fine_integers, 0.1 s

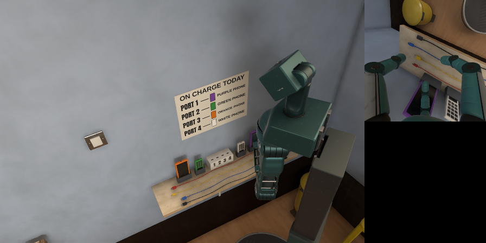R 172 -377 106, 1 -40 -92, 66 69 -29, 82, tips 0 -55 153, 40 23 152, -40 23 152. Base. Camera -116 713 1285, 51 -57 -65, -81 -58 -12
17232,-37679,10618,10377,27378,-5673,8153,0,-5519,15288,3963,2288,15190,-4005,2312,15214,0,0,0

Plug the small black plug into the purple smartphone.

14920,-39528,8407,9355,29293,-6378,6256,0,-4719,15188,2963,1688,13790,-3005,1712,13914,2,0,0
